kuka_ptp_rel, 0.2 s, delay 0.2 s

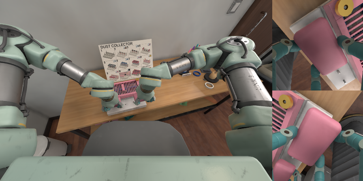R joints 97 21 -103 129 -136 95 68, 400 -38 130, 25 6 -97, -94 -24 -26, 59, tips 0 -44 146, 27 21 145, -27 21 145. L joints 105 28 -123 139 -139 86 104, 376 140 100, 25 7 -97, 93 25 26, 60, tips 0 43 147, 28 -21 145, -28 -21 145. Torso joints 342. Base. Head 0 52. Camera 102 0 589, 61 0 -79, 0 -100 0

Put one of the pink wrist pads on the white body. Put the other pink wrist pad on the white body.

R: GRIP(44.2)
L: PTP_REL {A1 0.03, A2 0.10, A3 0.06, A4 -0.11, A5 0.12, A6 -0.04, A7 -0.21}
L: GRIP(44.8)
